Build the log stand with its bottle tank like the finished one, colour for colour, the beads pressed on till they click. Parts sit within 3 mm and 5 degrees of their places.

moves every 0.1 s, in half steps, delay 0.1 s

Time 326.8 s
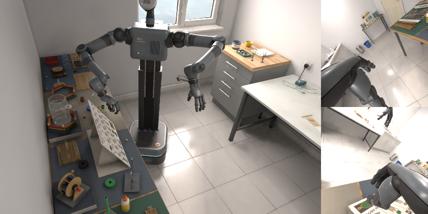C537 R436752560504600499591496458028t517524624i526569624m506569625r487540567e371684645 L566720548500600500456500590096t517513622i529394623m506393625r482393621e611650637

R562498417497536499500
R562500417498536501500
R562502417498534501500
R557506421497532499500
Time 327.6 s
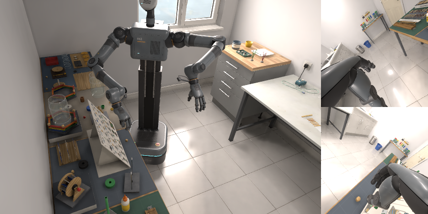C537 R460757528503600497563495422029t517524624i526569624m506569625r487540567e395698624 L566721547500600500456500590096t517513622i529394623m506393625r482393621e611650638

R497554499
R498552501
R501552502
R500552500
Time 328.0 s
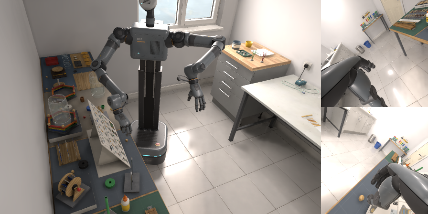C537 R461768527503600496562495421029t517524624i526569624m506569625r487540567e400702623 L566720548500600500456500590096t517513622i529394623m506393625r482393621e611650638

R500544500
R498534501
R498518501
R498506501
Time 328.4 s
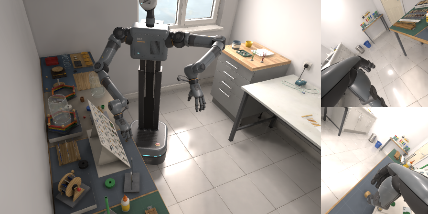C537 R461777527503600496562495421029t517524624i526569624m506569625r487540567e404705623 L566720548500600500456500590096t517513622i529394623m506393625r482393621e611650638

hold
hold
R500502500
R499506503500502500500
R499508503
